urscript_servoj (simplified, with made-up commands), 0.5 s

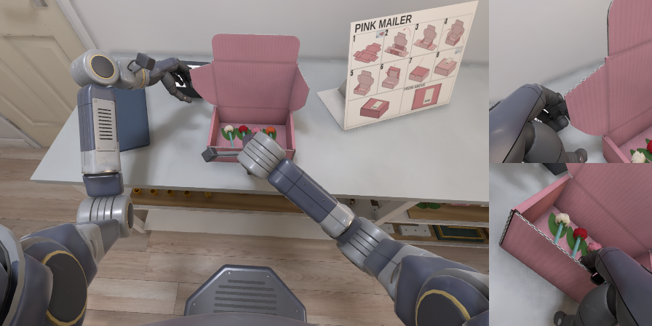R joints 8 30 -59 104 -2 -95 50, 446 7 19, 0 0 -100, 100 5 0, 38, tips 15 20 124, 22 73 126, 4 73 126, -13 74 122, -27 76 109. L joints 28 41 -18 86 51 -80 0, 601 182 138, 9 -52 -85, -96 18 -20, 38, tips 15 -20 124, 21 -73 125, 4 -73 125, -12 -74 122, -28 -75 110. Torso joints 477. Base. Camera 103 4 564, 53 3 -85, 5 -100 0
right: servoj([0.1406, 0.5245, -1.0376, 1.8230, -0.0408, -1.6605, 0.8693])
right: rq_move(155)
right: set_thumb([0.015, 0.020, 0.124])
right: set_index([0.022, 0.073, 0.126])
right: set_middle([0.004, 0.073, 0.126])
right: set_ring([-0.013, 0.074, 0.122])
right: set_little([-0.027, 0.076, 0.109])
left: servoj([0.4895, 0.7211, -0.3175, 1.4939, 0.8868, -1.3961, -0.0064])
left: rq_move(153)
left: set_thumb([0.015, -0.020, 0.124])
left: set_index([0.021, -0.073, 0.125])
left: set_middle([0.004, -0.073, 0.125])
left: set_ring([-0.012, -0.074, 0.122])
left: set_little([-0.028, -0.075, 0.110])
set_torso([0.477])
set_base([0.000, 0.000, 0.0000])

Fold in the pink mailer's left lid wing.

right: servoj([0.1589, 0.4900, -1.0531, 1.7993, -0.0635, -1.6107, 0.8667])
right: rq_move(153)
right: set_index([0.020, 0.074, 0.125])
right: set_middle([0.004, 0.074, 0.126])
left: servoj([0.4742, 0.5506, -0.3918, 1.7931, 0.7852, -1.4320, 0.1574])
left: rq_move(154)
left: set_middle([0.004, -0.074, 0.125])
left: set_little([-0.028, -0.076, 0.110])
set_torso([0.476])
set_base([0.000, 0.000, -0.0001])
